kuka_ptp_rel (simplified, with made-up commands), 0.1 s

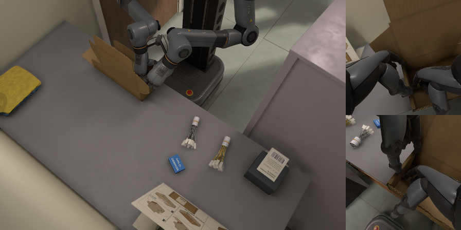R joints 28 20 -58 104 27 -74 70, 454 90 32, -36 32 -88, 93 15 -33, 67, tips 17 -13 122, 28 96 126, 6 44 75, -13 40 67. L joints 3 26 -24 122 19 -72 46, 519 126 95, -2 -36 -93, -100 -5 4, 46, tips 15 -5 124, 27 -90 126, 6 -44 75, -13 -40 67. Torso joints 650. Base. Camera 1023 600 1146, -37 -26 -89, -59 81 1

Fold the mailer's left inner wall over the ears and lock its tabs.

R: PTP_REL {A1 -0.05, A2 0.05, A3 0.02, A4 0.03, A5 0.01, A6 0.05, A7 -0.03}
R: GRIP(65.5)
L: PTP_REL {A1 0.08, A2 -0.07, A3 -0.13, A4 0.15, A5 -0.16, A6 -0.22, A7 0.15}
L: GRIP(41.1)
